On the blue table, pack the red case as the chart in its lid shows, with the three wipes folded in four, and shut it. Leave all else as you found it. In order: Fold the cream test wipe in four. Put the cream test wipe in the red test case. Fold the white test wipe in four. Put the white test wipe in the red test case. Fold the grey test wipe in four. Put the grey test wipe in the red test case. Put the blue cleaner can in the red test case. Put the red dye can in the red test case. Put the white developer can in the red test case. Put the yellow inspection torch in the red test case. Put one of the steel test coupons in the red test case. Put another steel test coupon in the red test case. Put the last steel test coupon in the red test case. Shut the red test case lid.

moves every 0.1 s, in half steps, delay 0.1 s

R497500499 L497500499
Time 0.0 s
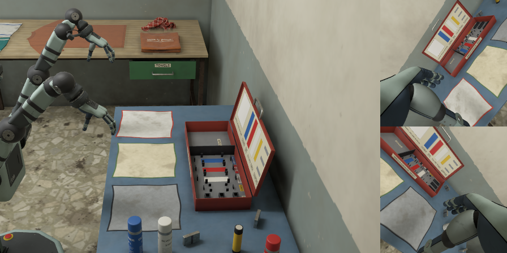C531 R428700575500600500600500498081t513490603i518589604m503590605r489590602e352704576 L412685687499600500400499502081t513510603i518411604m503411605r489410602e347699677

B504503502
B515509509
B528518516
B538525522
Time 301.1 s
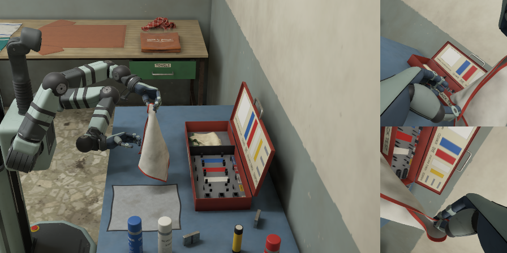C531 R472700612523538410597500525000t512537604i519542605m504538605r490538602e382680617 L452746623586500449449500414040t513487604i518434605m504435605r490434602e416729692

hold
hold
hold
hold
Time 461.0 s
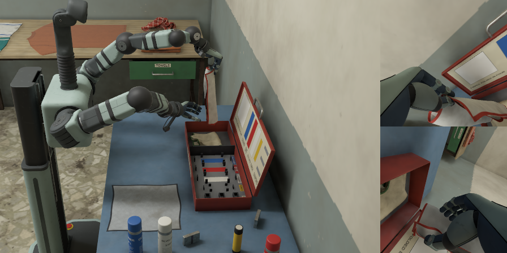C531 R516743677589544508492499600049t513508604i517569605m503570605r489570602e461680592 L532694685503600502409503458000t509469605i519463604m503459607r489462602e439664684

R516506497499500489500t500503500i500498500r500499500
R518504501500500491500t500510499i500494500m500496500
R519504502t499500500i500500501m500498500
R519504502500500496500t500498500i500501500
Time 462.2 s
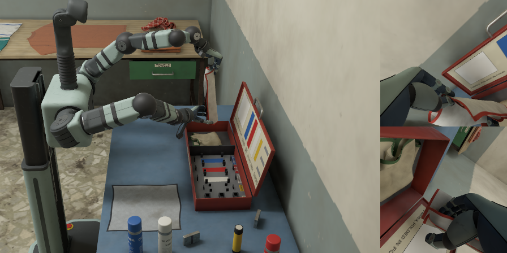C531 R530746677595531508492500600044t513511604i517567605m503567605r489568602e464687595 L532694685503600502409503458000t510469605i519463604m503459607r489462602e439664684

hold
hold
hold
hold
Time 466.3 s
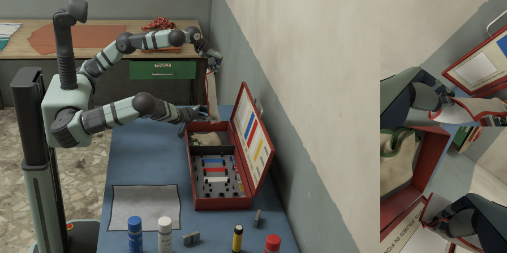C531 R531745677595530507492501600000t511533605i520540605m502541606r489539603e464687595 L532695685503600502409503458000t510469605i519463604m503459607r489462602e439664684

R494504496502496510500m502493496 L501512502500502500500
R493506494501496513500 L503514501
R493506494501496513500 L503516501499502498500
R490508493501494513500m501492496 L503518501499502498500
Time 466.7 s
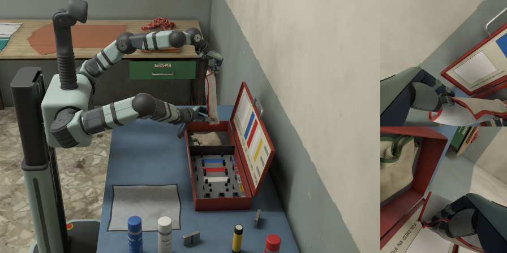C531 R530746677593536510490499599000t512533605i521540605m503542606r489539603e464687593 L532697686503600502409503459000t509469605i519463604m503459607r489462602e439664685

R490508493502494514500 L503516501500502500500
R492510493503494516500 L503520503500504500500
R492510493503494516500 L505522502
R490510493501494517500 L505522502500502500500
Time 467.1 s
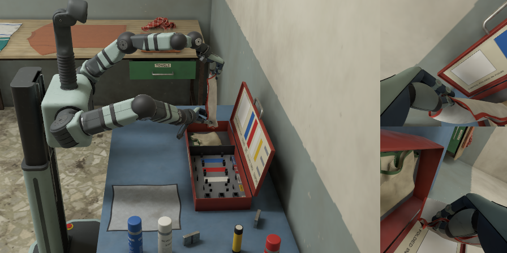C531 R528749675588546514486496599000t512533605i521540605m503542606r489539603e464687590 L534701686503600502408504461000t509469605i519463604m503459607r489462602e440664687

R490510493501494517500 L505522502500502500500
R490510493504494518500 L505522502500504500500
R490512493504494518500 L506524504499504498500
R490512493502494519500 L505524502499504498500
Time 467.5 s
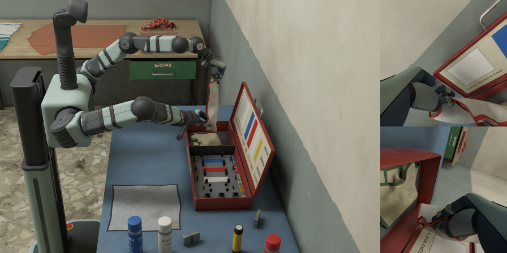C531 R526752674580557519482492598000t512533605i521539605m503542606r489539603e464688588 L536706686503600502407503463000t509469605i519463604m503459607r489462602e441665689

R490510493502492519500e505516487 L505524502
R490508493502494519500 L506524504500502500500
R490510493504496518500 L507524501500504500500
R490510493504496518500 L505524502
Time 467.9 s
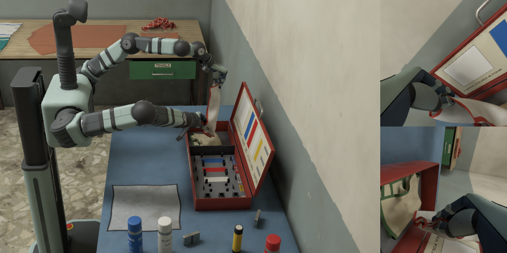C531 R524755673570567524479487597000t512533605i521539605m503542606r489539603e465690585 L538712687504600501406504465000t509469605i519463604m503459607r489462602e443667691

R489510494504496518500 L505524502499502498500
R489508496504496518500 L505522502499504498500
R491508495503496516500 L505522502
R491508495503496516500 L506522504502502499500
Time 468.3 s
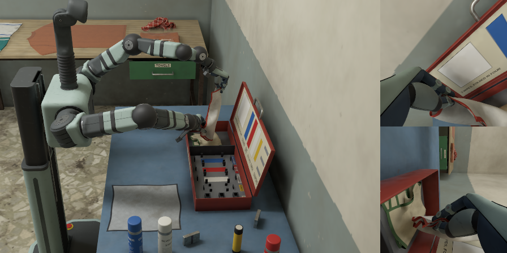C531 R522758671559576528478481596000t512533605i521539605m503542606r489539603e465692583 L540717687504600501406504468000t509469605i519463604m503459607r489462602e444668693

R491508495503498516500 L506520504502502499500
R492506497503498516500i496491496 L503520503499504498500
R492506497502496514500 L503518501
R492506497503496512500 L503516501500502500500
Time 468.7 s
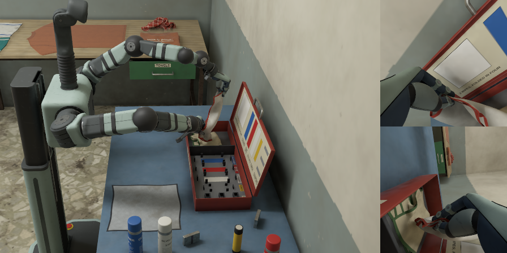C531 R521760671548582531479476595000t512533605i521539605m503542606r489539603e466694582 L542722687505600501405505470000t509469605i519463604m503459607r489462602e446670694

R494506496503498512500 L503516503502502499500
R494504496503498512500 L503514501
R493504499502498510500 L503512501500502500500
hold
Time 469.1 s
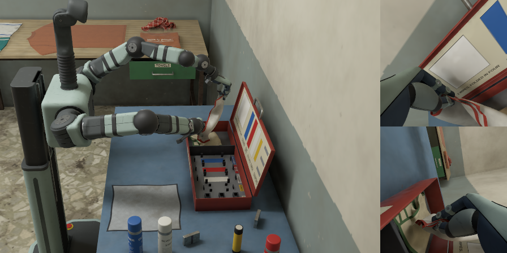C531 R519761670540585534479472594000t512533605i521539605m503542606r489539603e466696581 L544726687505600502404505471000t509469605i519463604m503459607r489462602e447672695

L496502502
hold
hold
hold
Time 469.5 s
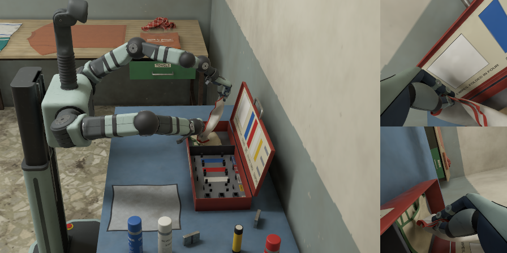C531 R519762670538586535479471594000t512533605i521539605m503542606r489539603e466697581 L544727687505600501404505472000t509469605i519463604m503459607r489462602e448673695

hold
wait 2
R494490501501498502500
R490480502504498505500 L496498500
R488476503507498506500 L494496501
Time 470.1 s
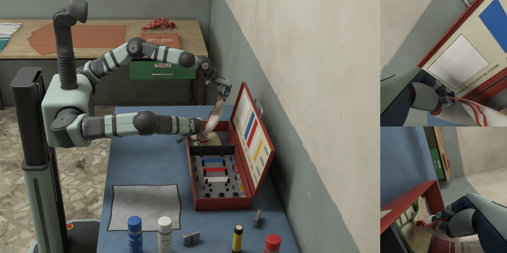C531 R518761670536586535479471593000t512533605i521539605m503542606r489539603e466697581 L544727687505600501404505472000t509469605i519463604m503459607r489462602e448673695

R486476502508496503500 L494496501499502498500
R486476502508496503500 L494498501
R485474505509498505500 L492500502500502500500
R483474506510496507500 L491500500
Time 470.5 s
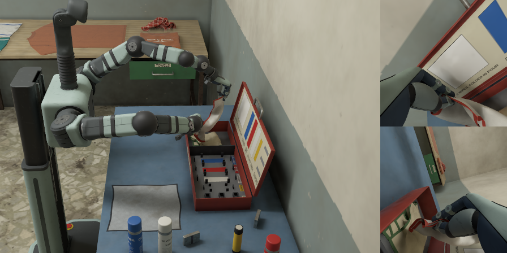C531 R515756671533585541478464591000t512533605i521539605m503542606r489539603e466696579 L543727687506600501404506473000t509469605i519463604m503459607r489462602e447672696

R481474507510496507500 L491498500
R480478505510496507500 L489498501500502500500
R478478506510496507500 L489498501
R477482508510496507500 L488498499500502500500
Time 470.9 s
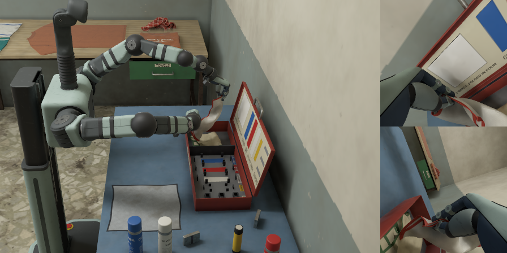C531 R512750672527583549477457587000t512533605i521539605m503542606r489539603e465696576 L542727687505600501404505474000t509469605i519463604m503459607r489462602e446670697

R477488508510496507500e502520490 L488498499
R475494507510496508500 L487500501499502503500
R473498508512496508500 L487500501
R474498510511496506500 L487502500500502504500
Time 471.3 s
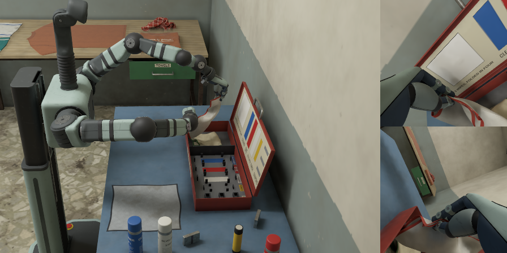C531 R506748675521580556478448583000t512533605i521539605m503542606r489539603e465698574 L540727687504600501403504475000t509469605i519463604m503459607r489462602e445669698

R472500511510496507500 L485504500499502507500
R469500510510498507500 L485508500499500507500
R469500510510498507500 L482510499498500505500
R470498512510498507500 L481512498498502505500
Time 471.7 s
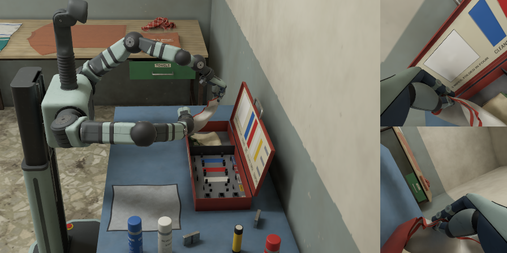C531 R500748677516577562479441578000t512533605i521539605m503542606r489539603e465702572 L537729687500600500403500476000t509469605i519463604m503459607r489462602e445668699

R470498512511498506500 L482512499499502507500
R470500512510498507500 L480514500499502507500
R467500511510498507500 L480516500498500505500
R468500512510498507500 L480514500498500505500
